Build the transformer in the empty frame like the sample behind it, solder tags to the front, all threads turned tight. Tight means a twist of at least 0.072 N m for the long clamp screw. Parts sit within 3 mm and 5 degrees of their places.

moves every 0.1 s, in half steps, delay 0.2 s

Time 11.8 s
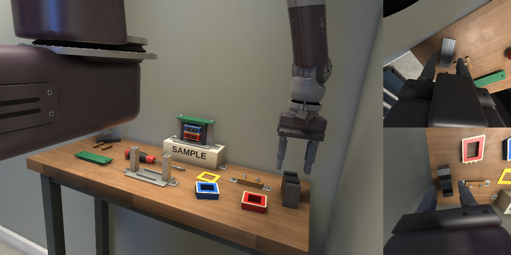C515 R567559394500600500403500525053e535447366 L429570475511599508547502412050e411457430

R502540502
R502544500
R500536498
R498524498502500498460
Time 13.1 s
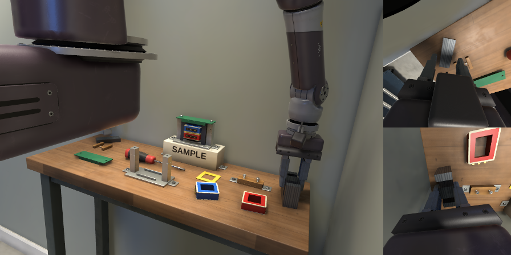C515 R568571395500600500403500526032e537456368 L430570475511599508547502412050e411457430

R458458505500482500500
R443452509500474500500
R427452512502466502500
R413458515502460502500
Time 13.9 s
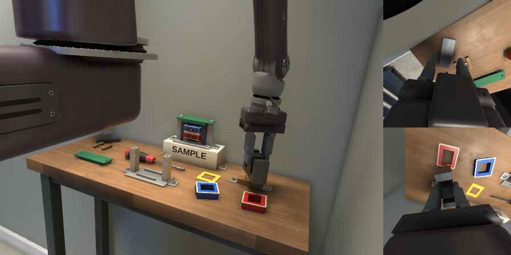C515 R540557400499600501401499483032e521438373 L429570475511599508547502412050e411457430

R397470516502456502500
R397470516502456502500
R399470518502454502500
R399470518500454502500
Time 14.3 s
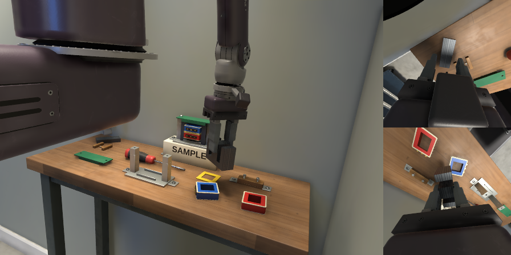C515 R518552403498600502413499451032e507431377 L429570475511599508547502412050e411457430

R397470518502454502500
R399474516502456502500
R407484516502458502500
R417494513502460502500
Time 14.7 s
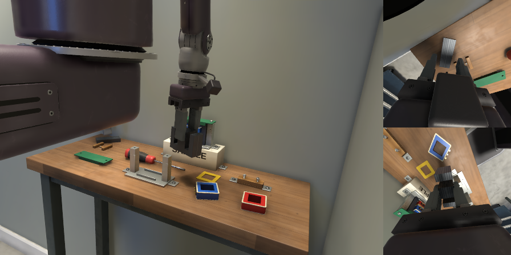C515 R496548407497600502434499425032e492426379 L429570475511599508547502412050e411457430

R433500511502468502500
R448504508502474502500
R466506505502482502500
R482508501502488500500
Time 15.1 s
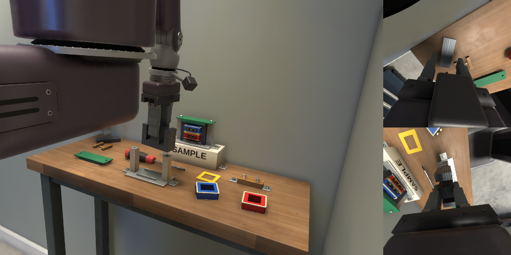C515 R482548410496600502452499412032e484427380 L429570475511599508547502412050e411457430

hold
R498496498
R500494498
hold
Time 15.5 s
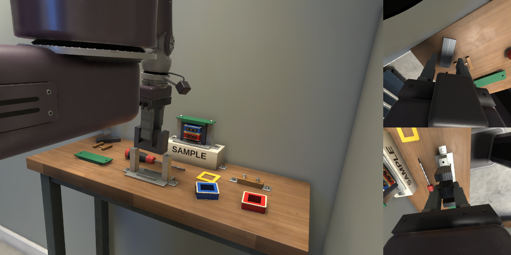C515 R478551410495600502459500409032e480429382 L429570475511599508547502412050e411457430

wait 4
R502494496
hold
hold
hold
R500494498
R498498498500502502500
R498500498
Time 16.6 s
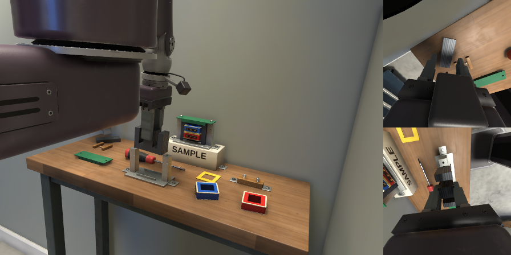C515 R479551410495600502459500409032e481429382 L429570475511599508547502412050e411457430

R502500496
R504498496
R504496496
R502496496500500496500
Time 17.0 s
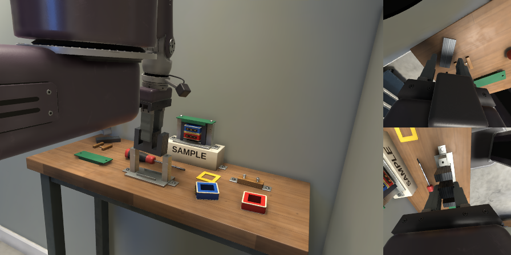C515 R479552410495600502458500409032e481430382 L429570475511599508547502412050e411457430

R500500498497500490500
R498508498
R498516498
R498528498500500500500
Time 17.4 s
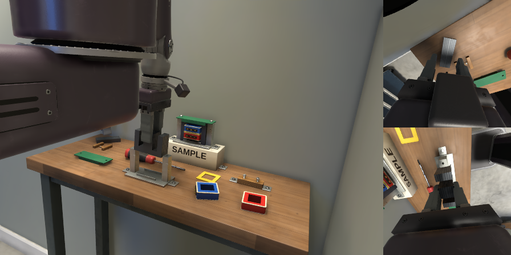C515 R478553410499600501458500409032e479432384 L429570475511599508547502412050e411457430

R500540498
R500546498500500498500
R500546496
R500534496
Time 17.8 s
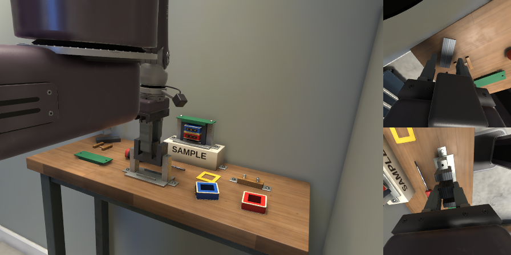C515 R478562411499600500458500409032e479440388 L429570475511599508547502412050e411457430

R500518498
R500504496
hold
hold
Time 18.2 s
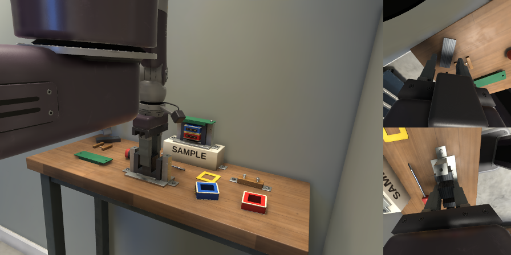C515 R478569411500600500458500409032e478445390 L429570475511599508547502412050e411457430

hold
R500500498500500500514
hold
hold
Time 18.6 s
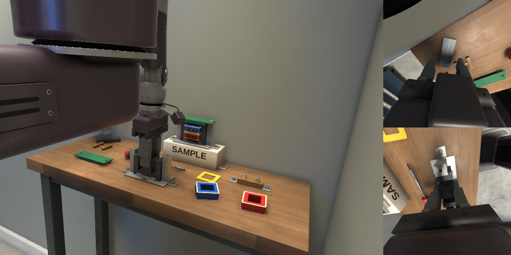C515 R478570411500600500458500409040e478445390 L429570475511599508547502412050e411457430

hold
hold
hold
R502484496
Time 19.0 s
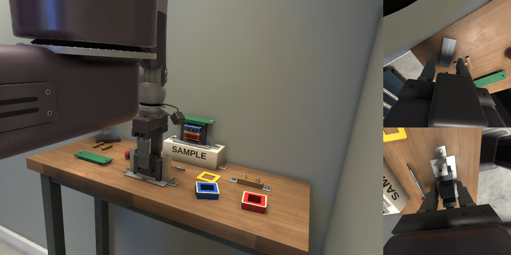C515 R478570411500600500458500409046e478445390 L429570475511599508547502412050e411457430

R504470496
R509458493500498500500
R519452490500498500530
R535448485500496500500
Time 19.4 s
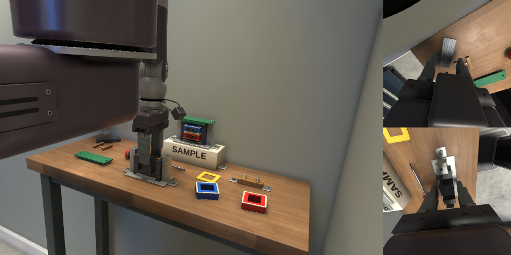C515 R479564410500600500459500409046e479441388 L429570475511599508547502412050e411457430

R550452476
R566466469500496500500
R579482465498494500500
R589500461498494500500
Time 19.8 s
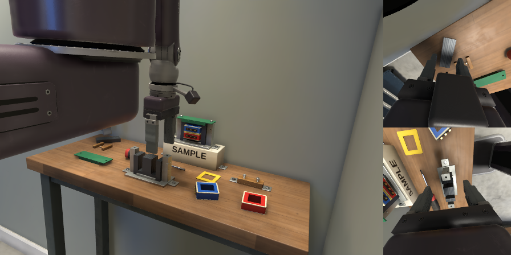C515 R489555406500600501461501408076e487432382 L429570475511599508547502412050e411457430

R593514458500494500500
R593522458
R593524458500496498500
R593526458500494498500
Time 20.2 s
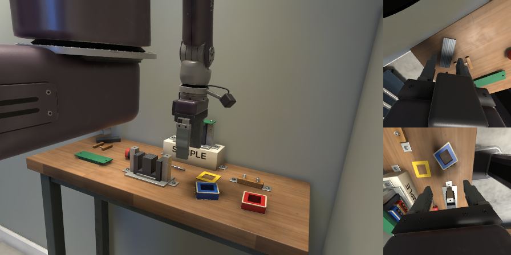C515 R509557398499600500465500406076e502433378 L429570475511599508547502412050e411457430

R591526459500494498500
R589528459500494498500
R583530461
R570528468500496498500
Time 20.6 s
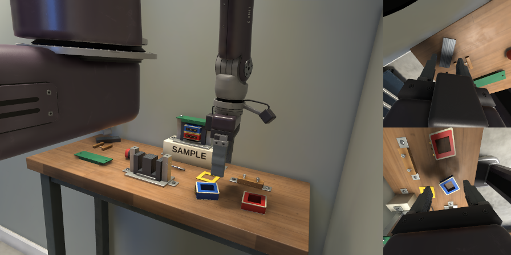C515 R529563390499600501469500405076e518438373 L429570475511599508547502412050e411457430

R556524475
R541520483500498498500
R525516488
R511508493
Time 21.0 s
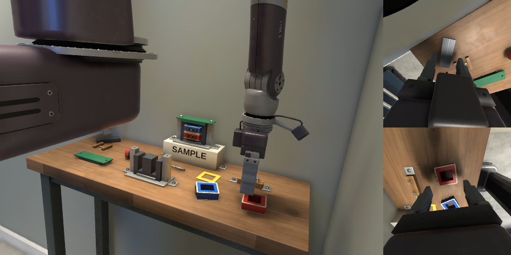C515 R542568385499600500471500404076e527444369 L429570475511599508547502412050e411457430

hold
hold
hold
hold
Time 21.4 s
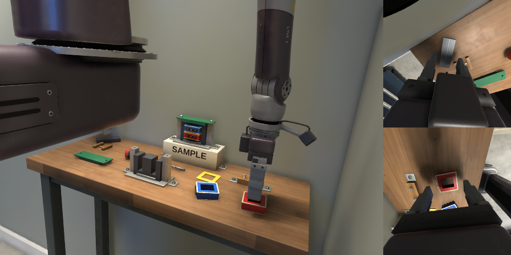C515 R543569384500600500471500404076e529445368 L429570475511599508547502412050e411457430

hold
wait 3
R500520500500498500500
R504540502
R504544500
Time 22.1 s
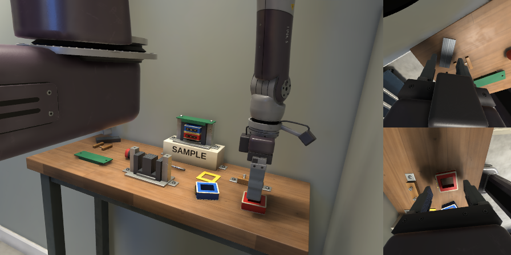C515 R543570384500600500471500404076e529447369 L429570475511599508547502412050e411457430

R502534500500500500476
R498518498
R498504498
hold
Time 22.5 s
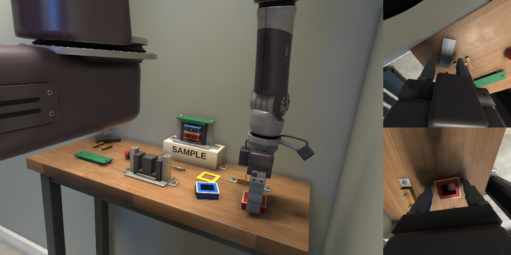C515 R544578385499600500472499404058e530454370 L429570475511599508547502412050e411457430

hold
hold
R498496498
R498488498500502500500
R494476500500510500500
